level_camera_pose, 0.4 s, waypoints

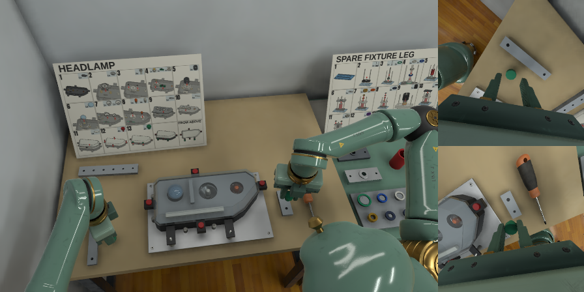R 223 797 400, 0 100 2, 99 0 -12, 25. L -261 838 302, -1 100 -1, -54 0 84, 40. Base. Camera 902, 3 82 57, 100 -4 0
R556699350500600502599500488025 L435709325499600499446500584040 B500500500

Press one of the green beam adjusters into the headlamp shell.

R533694337499600501573500568000 B500500501
